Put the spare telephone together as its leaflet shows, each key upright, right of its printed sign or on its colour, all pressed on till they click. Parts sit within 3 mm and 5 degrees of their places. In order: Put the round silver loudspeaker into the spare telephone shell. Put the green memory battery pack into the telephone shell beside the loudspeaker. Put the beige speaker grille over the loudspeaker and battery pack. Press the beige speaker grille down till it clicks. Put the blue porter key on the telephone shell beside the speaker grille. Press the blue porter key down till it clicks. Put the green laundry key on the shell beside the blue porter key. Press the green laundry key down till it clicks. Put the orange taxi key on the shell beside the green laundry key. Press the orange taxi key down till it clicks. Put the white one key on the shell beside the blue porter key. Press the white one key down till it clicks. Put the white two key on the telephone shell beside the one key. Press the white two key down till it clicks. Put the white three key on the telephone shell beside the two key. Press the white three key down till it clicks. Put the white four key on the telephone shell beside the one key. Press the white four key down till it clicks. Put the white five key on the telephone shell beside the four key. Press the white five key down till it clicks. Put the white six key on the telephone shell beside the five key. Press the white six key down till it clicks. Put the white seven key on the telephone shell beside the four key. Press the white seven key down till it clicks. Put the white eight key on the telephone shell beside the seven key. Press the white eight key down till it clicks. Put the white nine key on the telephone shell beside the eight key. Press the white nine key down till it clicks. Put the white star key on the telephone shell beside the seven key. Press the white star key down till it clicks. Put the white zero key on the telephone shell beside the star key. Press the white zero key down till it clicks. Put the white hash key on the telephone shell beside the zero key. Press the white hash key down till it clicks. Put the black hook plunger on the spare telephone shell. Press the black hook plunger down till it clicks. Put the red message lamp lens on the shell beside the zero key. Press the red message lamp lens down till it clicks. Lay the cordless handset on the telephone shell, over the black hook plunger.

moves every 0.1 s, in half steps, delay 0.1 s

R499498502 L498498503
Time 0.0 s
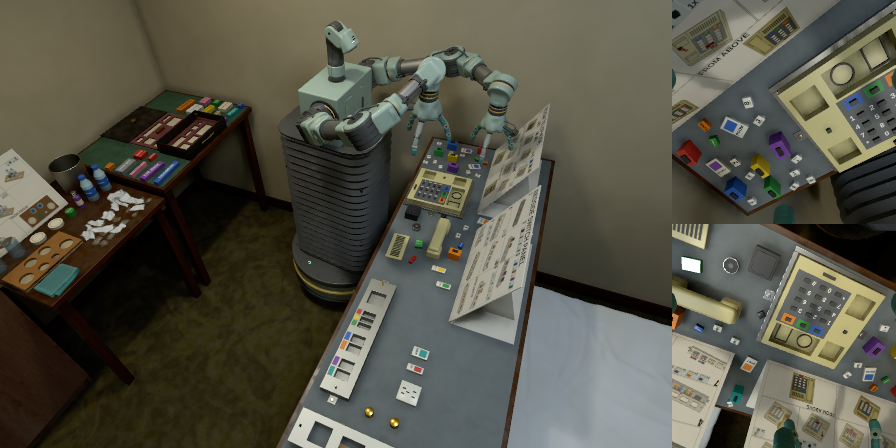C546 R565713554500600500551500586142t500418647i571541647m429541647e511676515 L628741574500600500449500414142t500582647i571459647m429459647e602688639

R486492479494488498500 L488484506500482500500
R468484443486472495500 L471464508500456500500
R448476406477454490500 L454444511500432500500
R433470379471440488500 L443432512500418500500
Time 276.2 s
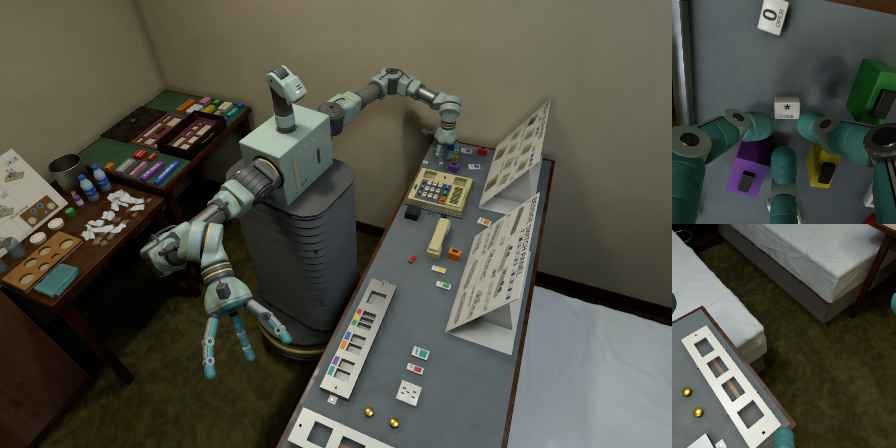C546 R449686348538549421411544485142t500418647i571541647m429541647e382700427 L601784620500600500473500596024t500521646i517490646m483490646e546717664

Lt500501500i502499500m498499500
hold
L499502502
L499516504500504500500
L501532506502506501500
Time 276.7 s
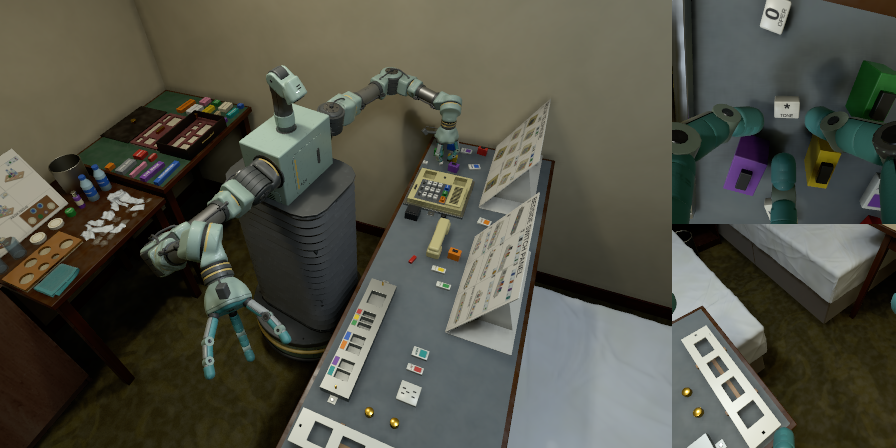C546 R449686348538549421411544485142t500418647i571541647m429541647e382700427 L602784621500600499472501596032t500524647i521488647m480488646e546717664

L499538504
L500534503500504500500
L499524502
L499514502
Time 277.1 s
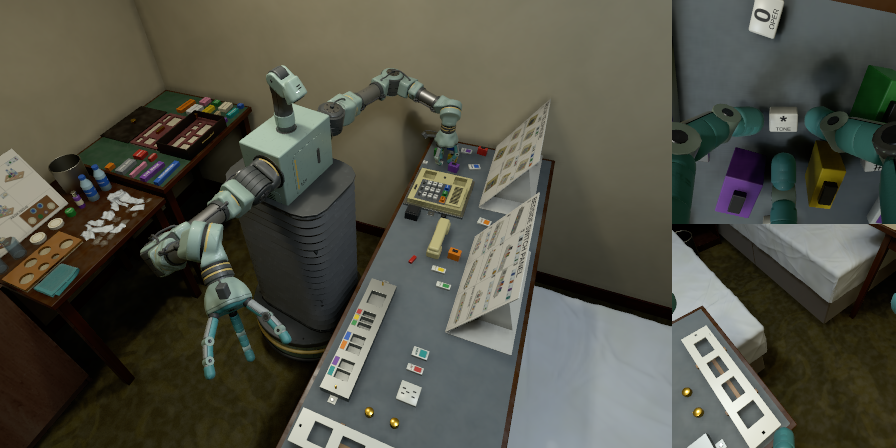C546 R449686348538549421411544485142t500418647i571541647m429541647e382700427 L602790621500600500474500597032t500524647i521488647m480488646e547719664

hold
hold
hold
Lt500496500i497502500m503502500
Lt500488500i490506500m510506500
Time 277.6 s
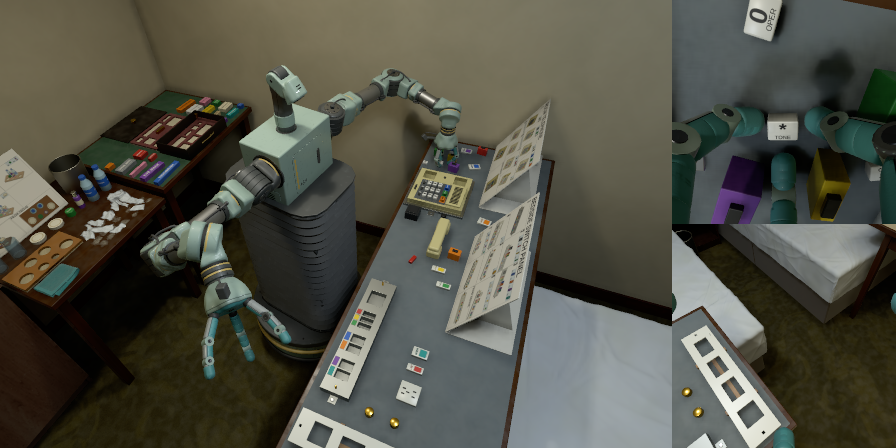C546 R449686348538549421411544485142t500418647i571541647m429541647e382700427 L602791621500600500475500597032t500524647i520488647m480488646e547719664

Lt500488500
L499500502t500498499i497501499m502501499
Lt500498497i495503496m502501497
Lt500495496i491506494m505503496
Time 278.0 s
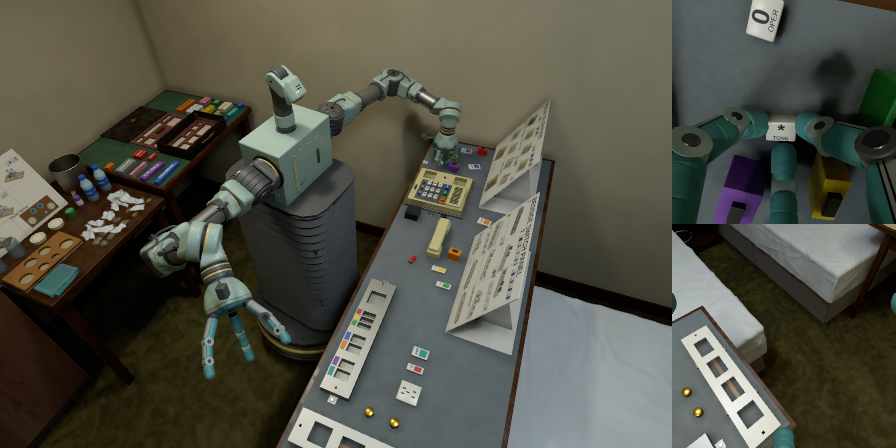C546 R449686348538549421411544485142t500418647i571541647m429541647e382700427 L602791621500600500475500597017t500517648i516490648m488493646e547719664

hold
Lt500493497i493507496m505503498
Lm502501499
Li494508496
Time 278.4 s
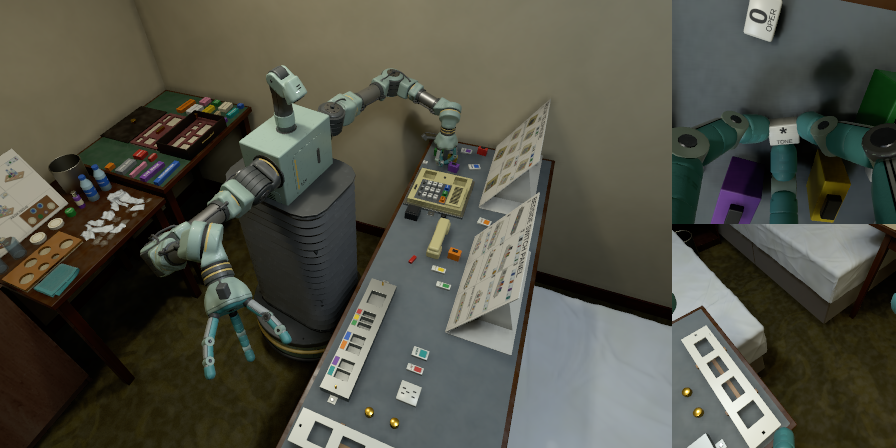C546 R449686348538549421411544485142t500418647i571541647m429541647e382700427 L602791621500600500475500597014t500518646i514489646m491495643e547719664

Li495509496
hold
hold
L499486502
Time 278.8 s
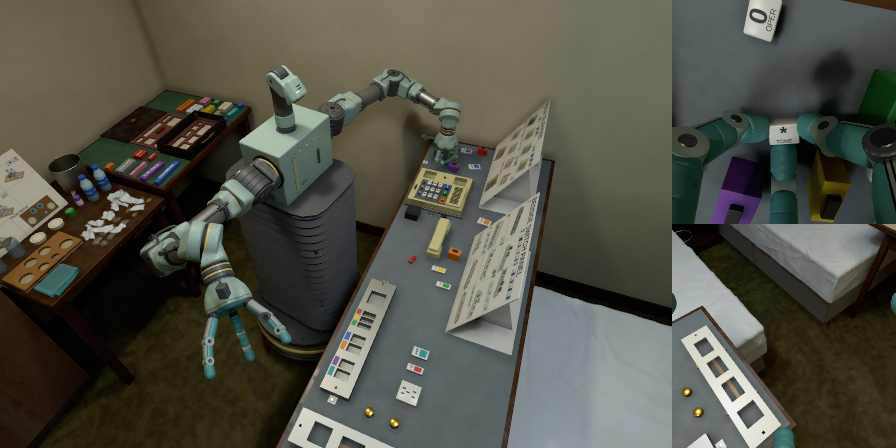C546 R449686348538549421411544485142t500418647i571541647m429541647e382700427 L602791621500600500475500597014t500518646i514490646m491495643e547719664

L499470502
L499440502500504500500
L498418499500510500500i495510496
L492418494500534500500
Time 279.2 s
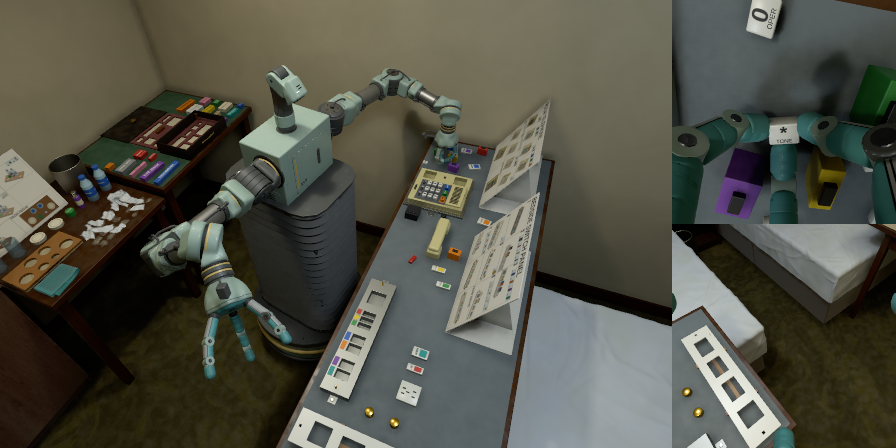C546 R449686348538549421411544485142t500418647i571541647m429541647e382700427 L602786621500600500476500597014t500518646i514490646m491495643e546718664

L488434486500558500500
L481456478500578500500
L479470472500586500500
L475478466500588500500
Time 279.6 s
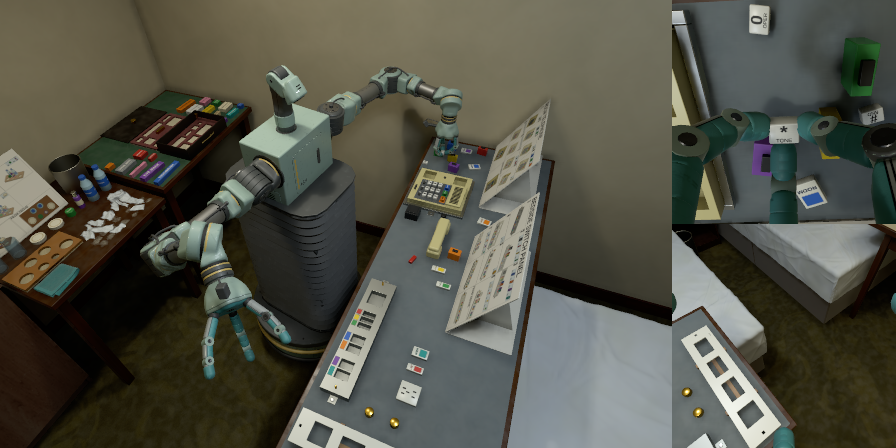C546 R449686348538549421411544485142t500418647i571541647m429541647e382700427 L600776619500600500507500600014t500518646i515491646m492495643e546716664

L472482464500588500500
L470488463500588500500
L469490462500588500500
L470492460500588500500
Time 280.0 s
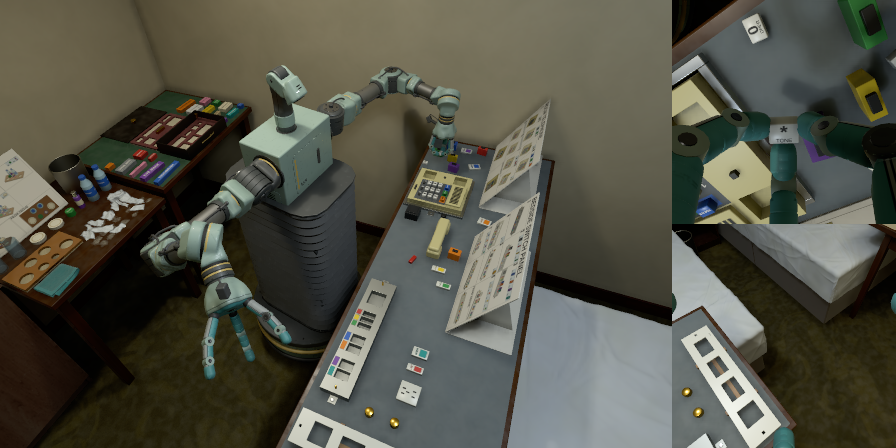C546 R449686348538549421411544485142t500418647i571541647m429541647e382700427 L596773613500600500549500587014t500518646i515491646m492495643e547716664

L470494460500588500500
L470496460500588500500
L470496463500588500500
L471498466500590500500
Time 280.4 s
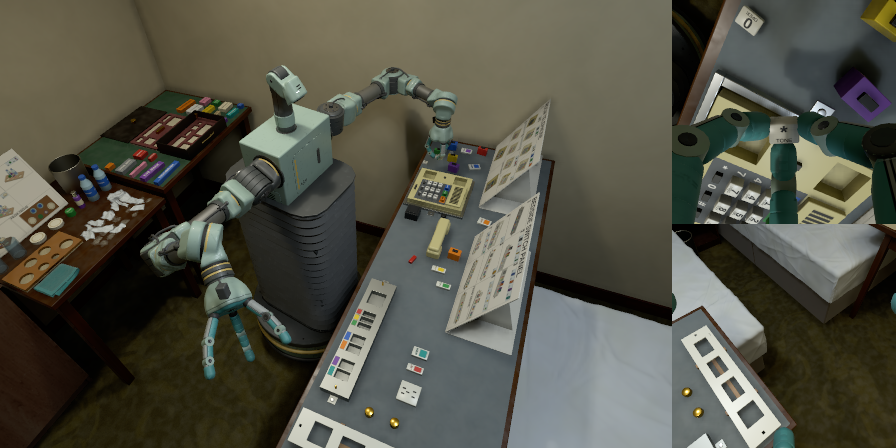C546 R449686348538549421411544485142t500418647i571541647m429541647e382700427 L592772607500600500585500553014t500518646i515491646m492495643e549716662

L472498467499590502500
Re503496500 L474498465499588502500e514494485
L472498464499588502500
L470498463500588500500
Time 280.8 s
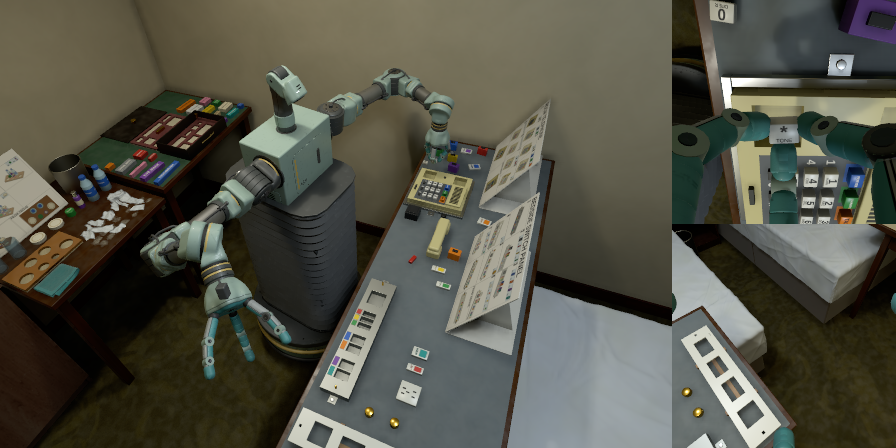C546 R449686348538549421411544485142t500418647i571541647m429541647e382700427 L587772601500600500600500504014t500518646i515491646m492495643e550717661

L470500463500588500500
L469502462500588500500
L470504463500588500500
L472506461498588499500
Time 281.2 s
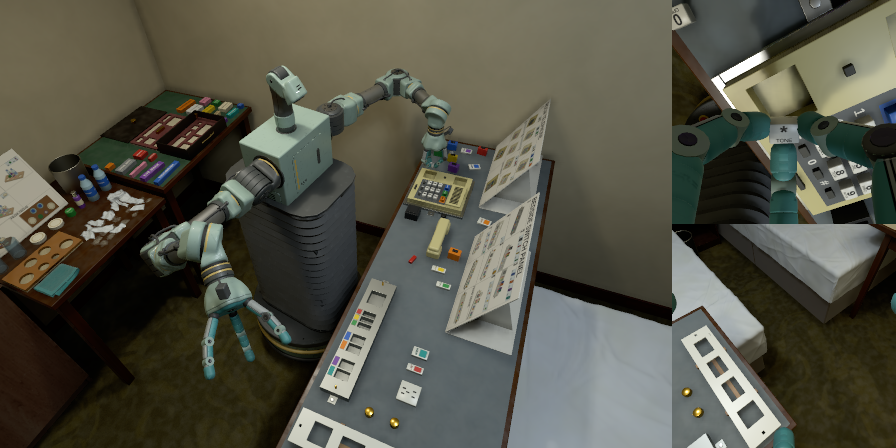C546 R449686348538549421411544485142t500418647i571541647m429541647e382700427 L582773593500600500587500450014t500518646i515491646m492495643e554716657

L470508463498588499500
L472512464499588502500m500502499
L472516467499588502500
L477524470500588500500
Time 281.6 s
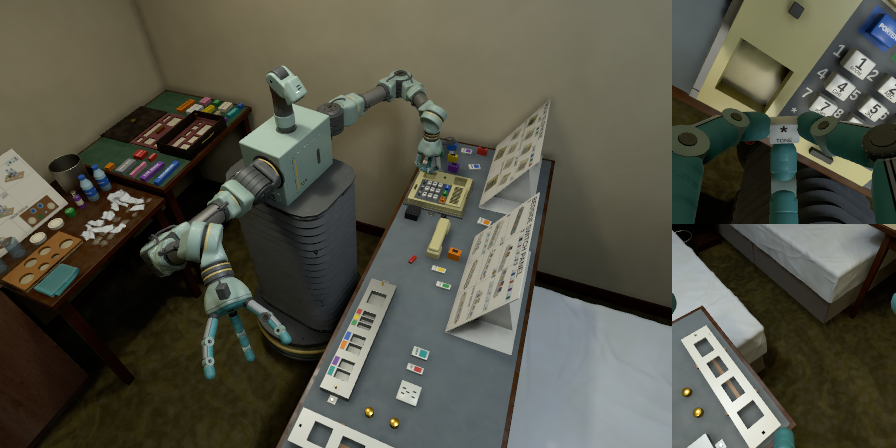C546 R449686348538549421411544485142t500418647i571541647m429541647e382700427 L578775587500600500552500415014t500518646i515491646m491495643e557716654

L481528478500584500500
L487522488500562500500
L494512495
hold
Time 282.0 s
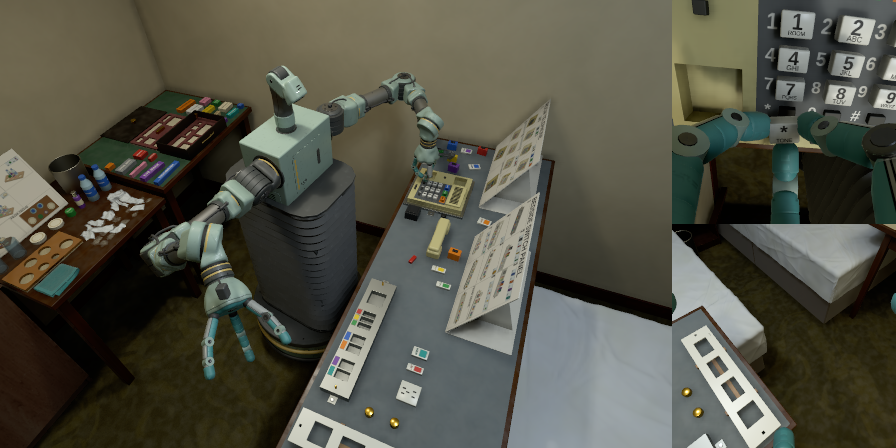C546 R449686348538549421411544485142t500418647i571541647m429541647e382700427 L575779583500600500511500401014t500518646i515491646m491496642e558717651

hold
hold
L500506503500504500500
L502514501500508500500m501500500
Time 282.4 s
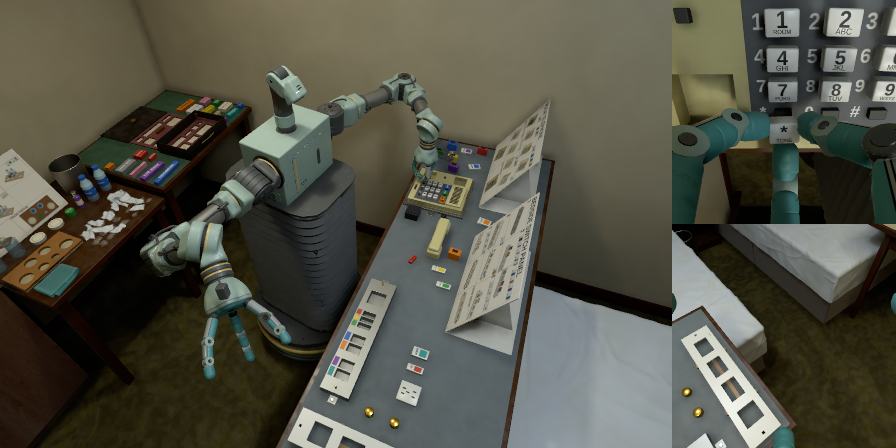C546 R449686348538549421411544485142t500418647i571541647m429541647e382700427 L575779583500600500508500400014t500518646i515491646m491496642e558717651

L500518503
L500516503
L500514503
L500510503
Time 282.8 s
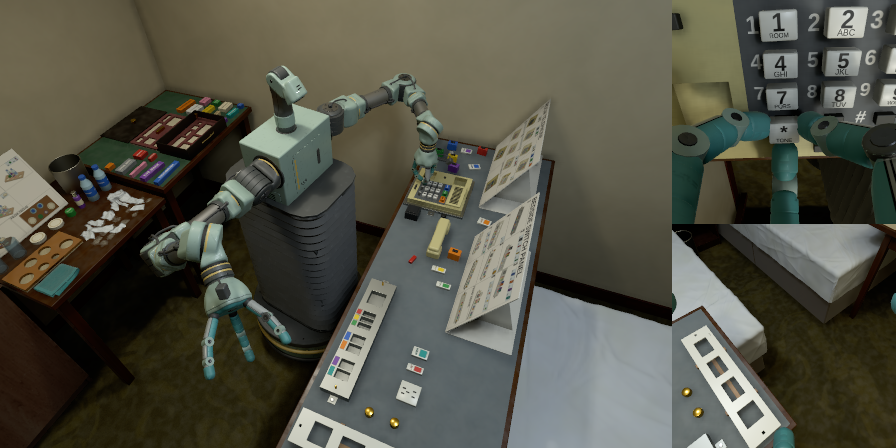C546 R449686348538549421411544485142t500418647i571541647m429541647e382700427 L575782583500600500505500400014t500518646i515491646m491496643e558718651

L499506502
hold
hold
hold
Lt500495498i495506497
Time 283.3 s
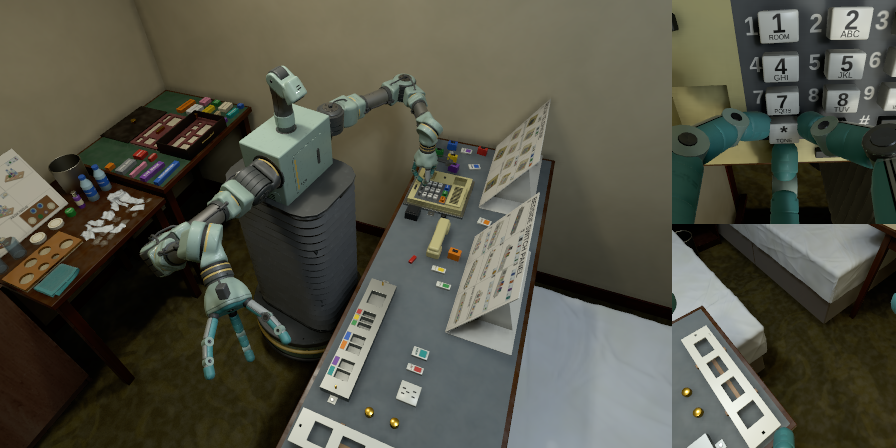C546 R449686348538549421411544485142t500418647i571541647m429541647e382700427 L575783583500600500505500400014t500518646i515491646m491496643e558719651

Lt500498499i499503499
Lt500501500i501500500m499500500
Lt500502500i502499500m498499500
Lt500503500i503499500m497498500
